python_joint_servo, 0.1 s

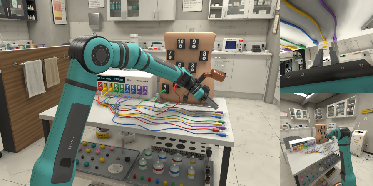R joints 52 17 94 -56 56 90, 451 -750 51, -32 -71 -63, 91 -41 0, 21. Camera -531 -265 411, 96 -10 -27, -10 -100 0
arm.servo_j([0.910, 0.298, 1.632, -0.983, 0.969, 1.572])
arm.gripper.move(0.021)

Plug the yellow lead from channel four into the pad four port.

arm.servo_j([0.921, 0.322, 1.651, -1.008, 0.945, 1.611])
